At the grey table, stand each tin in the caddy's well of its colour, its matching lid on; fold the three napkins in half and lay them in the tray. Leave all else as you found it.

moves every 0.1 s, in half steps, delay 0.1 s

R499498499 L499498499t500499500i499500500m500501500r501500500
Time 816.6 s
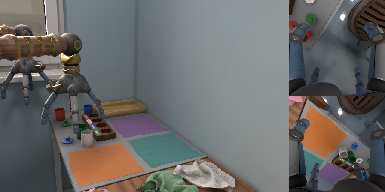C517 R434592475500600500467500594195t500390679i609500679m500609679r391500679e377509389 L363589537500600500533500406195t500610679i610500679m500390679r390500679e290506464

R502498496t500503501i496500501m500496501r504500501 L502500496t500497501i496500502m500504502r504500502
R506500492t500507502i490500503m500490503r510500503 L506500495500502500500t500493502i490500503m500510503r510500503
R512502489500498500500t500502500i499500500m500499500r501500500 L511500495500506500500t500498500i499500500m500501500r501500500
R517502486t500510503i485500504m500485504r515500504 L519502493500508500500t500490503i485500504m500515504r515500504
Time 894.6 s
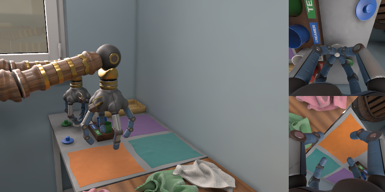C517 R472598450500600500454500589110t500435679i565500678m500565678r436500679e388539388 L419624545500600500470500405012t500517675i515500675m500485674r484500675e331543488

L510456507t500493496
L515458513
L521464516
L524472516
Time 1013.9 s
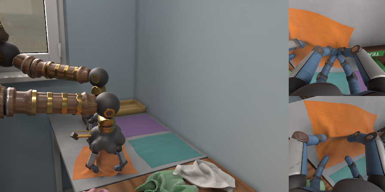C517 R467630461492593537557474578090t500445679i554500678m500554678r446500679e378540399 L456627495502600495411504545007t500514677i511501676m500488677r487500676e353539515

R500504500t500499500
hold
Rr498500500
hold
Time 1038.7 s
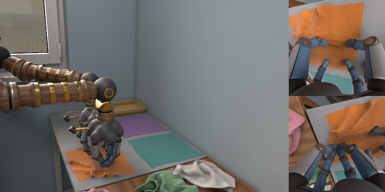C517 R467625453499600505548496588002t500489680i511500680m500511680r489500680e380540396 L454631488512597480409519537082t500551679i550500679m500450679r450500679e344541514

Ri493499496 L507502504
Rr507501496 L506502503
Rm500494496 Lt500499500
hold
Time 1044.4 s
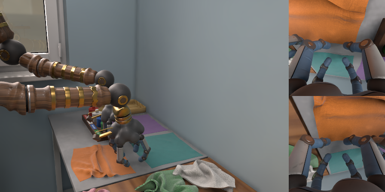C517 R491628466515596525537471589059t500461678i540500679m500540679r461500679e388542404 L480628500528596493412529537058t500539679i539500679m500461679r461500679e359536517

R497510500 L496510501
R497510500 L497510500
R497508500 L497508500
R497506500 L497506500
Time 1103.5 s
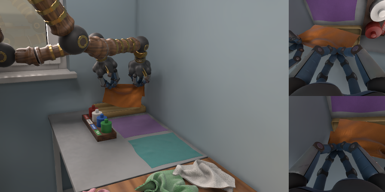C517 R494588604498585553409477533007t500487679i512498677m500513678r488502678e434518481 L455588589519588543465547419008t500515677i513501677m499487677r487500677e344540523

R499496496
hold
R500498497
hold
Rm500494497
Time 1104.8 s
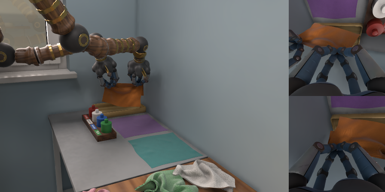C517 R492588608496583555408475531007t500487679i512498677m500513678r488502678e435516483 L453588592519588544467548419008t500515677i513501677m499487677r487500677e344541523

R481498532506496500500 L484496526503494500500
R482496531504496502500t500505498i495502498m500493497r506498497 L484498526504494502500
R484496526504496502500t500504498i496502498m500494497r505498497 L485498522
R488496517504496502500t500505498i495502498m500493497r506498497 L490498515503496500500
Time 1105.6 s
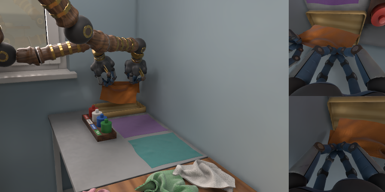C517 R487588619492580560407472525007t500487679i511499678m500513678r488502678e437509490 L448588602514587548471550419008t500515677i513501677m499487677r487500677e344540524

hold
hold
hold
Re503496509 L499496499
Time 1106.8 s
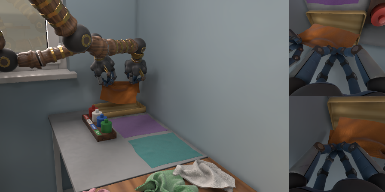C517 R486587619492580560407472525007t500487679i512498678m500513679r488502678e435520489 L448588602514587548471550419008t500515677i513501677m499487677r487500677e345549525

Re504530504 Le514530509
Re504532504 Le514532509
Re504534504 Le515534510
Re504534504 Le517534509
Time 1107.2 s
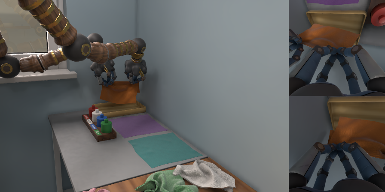C517 R486587619492580560407472525007t500487679i512498678m500513679r488502678e435529489 L448588602514586548471550419008t500515677i513501677m499487677r487500677e347557526

Re504532507 Le518534510
Re504532507 Le518534510
Re507532507 L499496499e519534512
Re507532507 Le519534512
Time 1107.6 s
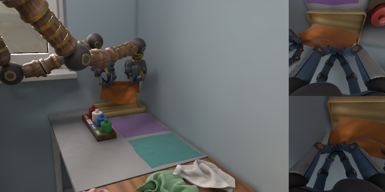C517 R486587619492580560407472525007t500487679i512498678m500513679r488502678e434538489 L448588602514587548471550419008t500515677i513501677m499487677r487500677e349565528

Re505530509 Le519534512
Re505530509 Le519532512
Re505528509 Le521532513
Re507528510 Le521532513
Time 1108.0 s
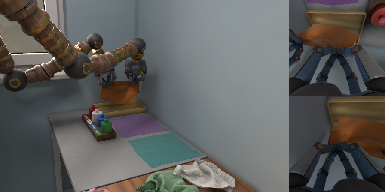C517 R486587619492580560407472525007t500487679i512498678m500513679r488502678e435546490 L448587602515586548471550419008t500515677i513501677m499487677r487500677e352573530

Re507528510 Le522532512
Re507528510 Le522530512
Re507526510 Le522530515
Re507526510 Le522530515
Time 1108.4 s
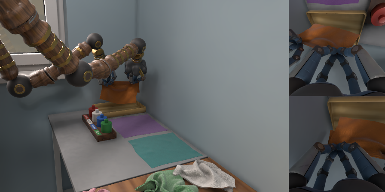C517 R486587619492580560407472525007t500487679i512498678m500513679r488502678e435554492 L448587602514586548471550419008t500515677i513501677m499487677r487500677e356581532

Re507526510 Le524530513
Re508524509 Le522526512
R499498499e508518509 L500500497e518520510
Re505512509 Le515516510
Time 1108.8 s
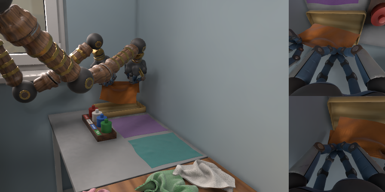C517 R486587619492580560407472525007t500487679i512498678m500513679r488502678e436560493 L448588602514586548471550419008t500515677i513501677m499487677r487500677e360587534

Re505510509 Le514514509
Re505510506 Le513512507
R500500497
Re504504504 L499500499e508506506
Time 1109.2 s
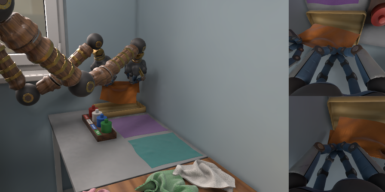C517 R486587619492580560407472525007t500487679i512498678m500513679r488502678e437563494 L448588602514587548471550419008t500515677i513501677m499487677r487500677e362590535

Le508506506
hold
hold
hold
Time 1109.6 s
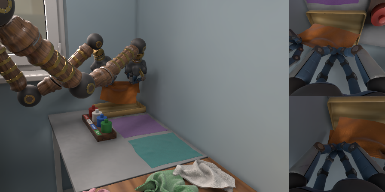C517 R487587619492580560407472525007t500487679i512498678m500513679r488502678e437564494 L448588602514587548471550419008t500515677i513501677m499487677r487500677e362591536

hold
hold
R497500503 L497502500
R493500507503498500500 L494504505
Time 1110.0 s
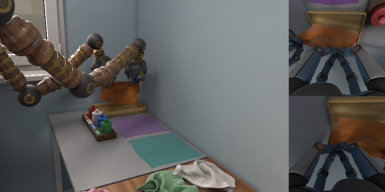C517 R486588619492580560407472525007t500487679i512498678m500513679r488502678e437564494 L448588602514587548471550419008t500515677i513501677m499487677r487500677e362591536

R490498512 L493506513501498501500
R490500518 L492508515
R488500519501498501500 L491512517
R487502518 L491514517500498500500
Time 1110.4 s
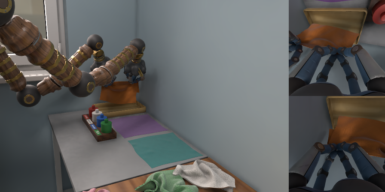C517 R484588623491579561407471523007t500487679i512498678m500513679r488502678e437562496 L447590605513586549471550419008t500515677i513501677m499487677r487500677e361591536

R485502519503498500500 L491514517503498500500
R485504519 L491514517503498500500
R488502517503498500500 L490514515
R490502518 L490514515501498501500
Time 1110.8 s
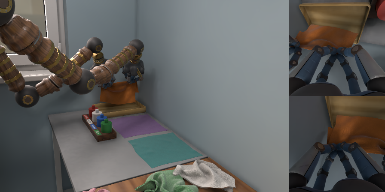C517 R482589628489578561407471521007t500487679i512498678m500513679r488502678e436560498 L445593609512586550472551419008t500515677i513501677m499487677r487500677e359592536

R490504515 L492516515
R488506514501500501500 L492516515
R491504514 L491516514503498500500
R491504514 L493516513
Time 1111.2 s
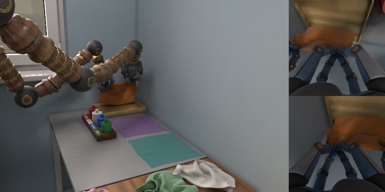C517 R479591632488578562407470520007t500487679i512498678m500513679r488502678e436558500 L443597613511586550473551419008t500515677i513501677m499487677r487500677e357593536

R490504512 L493516513
R490504512 L493516513
R490504512500498500500 L492518515501500501500
R488506514 L492520515
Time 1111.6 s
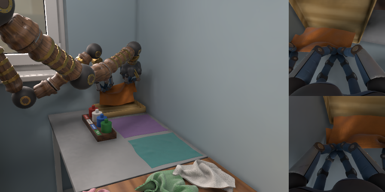C517 R477592636488578562407470520007t500487679i512498678m500513679r488502678e435556502 L441602617510585551473552419008t500515677i513501677m499487677r487500677e355593536

R490506512 L494520514501500501500
R490508510 L493520513
R493510507 L493518510501500501500
R496510504500500503500 L497520506
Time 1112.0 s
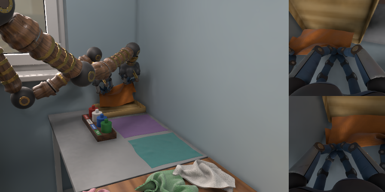C517 R475594639488578562407470520007t500487679i512498678m500513679r488502678e435554504 L440607621509585551472552419008t500515677i513501677m499487677r487500677e354594536

R497512500 L500522503500498503500
R500516497 L503522500498498504500
R502518493499500501500 L504520496498500504500
R505518490 L504520493498500504500
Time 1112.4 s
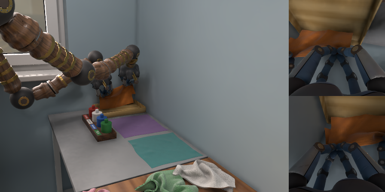C517 R475598640486578561407468520007t500487679i512498678m500513679r488502678e435553504 L440612622507586551472550418008t500515677i513501677m499487677r487500677e354594536

R508518485497498500500 L505518487496500501500
R509516478494498500500 L505514485493500501500
R509514475494500500500 L505512485492500500500
R509514478496502498500 L506508486493500498500
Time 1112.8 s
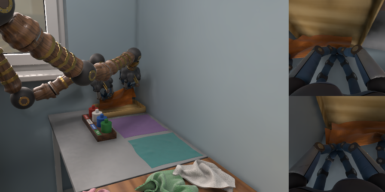C517 R477602637486580559407469520007t500487679i512498678m500513679r488502678e437554503 L441616619505588547471547417008t500515677i513501677m499487677r487500677e355594536

R506514486496500498500 L502506490493500498500
R502514496
R498514504 L499500499496500498500
R496518507 L497500497494500500500
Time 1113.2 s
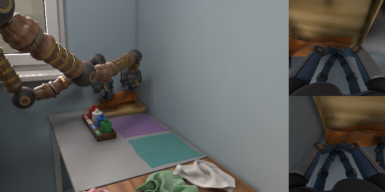C517 R478606635486581557407470521007t500487679i512498678m500513679r488502678e437554503 L442618618506590544471543415008t500515677i513501677m499487677r487500677e355594536

R493516513 L497500497
R490514515 L497500497
R491508514t500505497i494502497m500492496r507498497
R493506507m500493496r506498497 L499498496499500499500
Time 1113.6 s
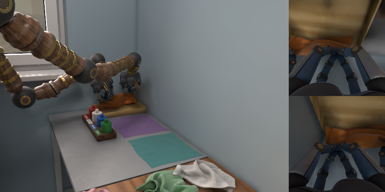C517 R476610639486581557407470521007t500487679i512498678m500513679r488502678e437550506 L441618618506591542471541414008t500515677i513501677m499487677r487500677e355593536

R496500501
Ri495502497
hold
hold
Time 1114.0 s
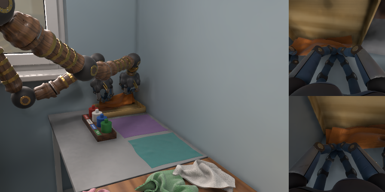C517 R476611640486581557407470521006t500487679i511498678m499513678r488502678e437549506 L441618618507591541472541413008t500515677i513501677m499487677r487500677e355594536

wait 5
R499496496 L499492499501500501500
R499494496 L497488500503500500500
R499492493503500500500 L497484500504500499500
R499490493 L496480498506500500500
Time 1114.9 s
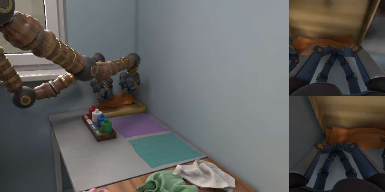C517 R476611640486581557407470521006t500487679i511498678m499513678r488502678e437550506 L441617618506591542472542414008t500515677i513501677m499487677r487500677e355594536

R497490494 L496476498506500500500
R497490494 L497474500506500500500
R499492493501500499500 L496474501
R499490493 L496474501504500499500
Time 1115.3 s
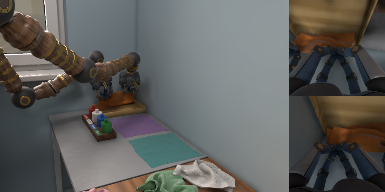C517 R475609639487581558407470520006t500487679i511498678m499513678r488502678e436552505 L440612619507589546472545416008t500515677i513501677m499487677r487500677e355593537

R499490493 L496476501506500500500
R499488496503502500500 L494476503506500500500
R499488493 L496472504504500499500
R499488493501500499500 L496470504504500499500
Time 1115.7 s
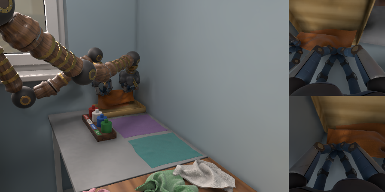C517 R475607638487580559407470521006t500487679i511498678m499513678r488502678e436554504 L439607620507587549472548417008t500515677i513501677m499487677r487500677e355593537

R502488493 L493470504504500499500
R500490492 L494474503504500499500
R500492492 L496484501
R502496490499500499500
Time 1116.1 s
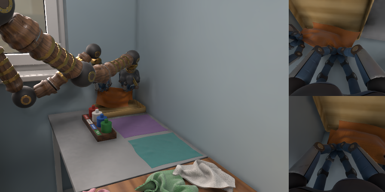C517 R476605637488580559407470521006t500487679i511498678m499513678r488502678e435555503 L438601621508586551472551419008t500515677i513501677m499487677r487500677e356593537

R506500486 L502504493
R509502480496500498500 L503514489499500501500
R509506478494500497500 L505520485496500501500
R509506480496500498500 L505522482496500501500
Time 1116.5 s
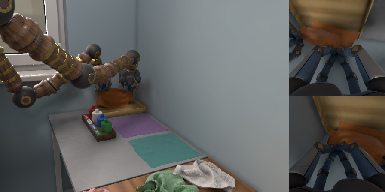C517 R477606634489581557406472521006t500487679i511498678m499513678r488502678e436556501 L438603620508586550472550418008t500515677i513501677m499487677r487500677e355593537

R506506483494500500500 L505522482496500501500
R506504486 L506518483496500501500
R503504489497500500500 L508516485494500500500
R502502490497500500500 L508516485
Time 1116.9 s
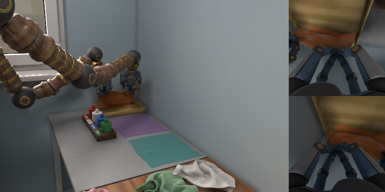C517 R479608632489583554406473522006t500487679i511498678m499513678r488502678e437557501 L440608617507588547472547416008t500515677i513501677m499487677r487500677e355594536

R502500493496500498500 L506516483496500498500
R502502493 L508514482494500500500
R500502494 L508512485494502500500
R500502494 L508512485
